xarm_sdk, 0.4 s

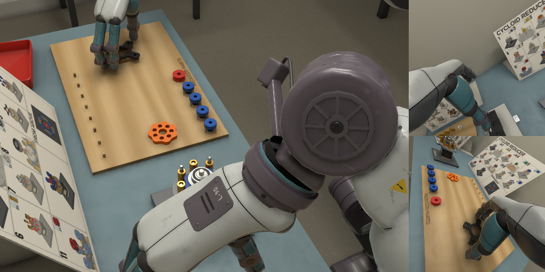R 630 -433 834, 0 1 -100, 69 73 1, 97, tips 21 -1 153, 34 116 155, 9 117 155. L 734 276 1047, 0 0 -100, -100 0 0, 119, tips 22 14 152, 30 -130 154, 6 -130 154. Camera 824 529 1538, -27 -65 -72, -93 37 1
right.set_servo_cartesian([629.7, -433.5, 833.5, 179.4, -0.3, 136.6])
right.set_gripper_position(690)
right.move_thumb(20.9, -0.7, 153.2)
right.move_index(33.6, 115.9, 154.7)
right.move_middle(9.2, 116.7, 154.7)
left.set_servo_cartesian([734.4, 276.0, 1046.9, 180.0, 0.0, -90.0])
left.set_gripper_position(850)
left.move_thumb(21.6, 13.6, 151.9)
left.move_index(29.9, -129.6, 153.6)
left.move_middle(5.8, -130.1, 154.5)

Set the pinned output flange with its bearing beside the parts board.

right.set_servo_cartesian([630.1, -432.8, 874.5, 179.4, -0.3, 136.6])
right.move_thumb(21.0, -0.6, 153.3)
right.move_index(33.6, 115.7, 154.7)
right.move_middle(9.2, 117.7, 154.6)
left.set_servo_cartesian([734.3, 275.9, 1047.0, 180.0, 0.1, -90.0])
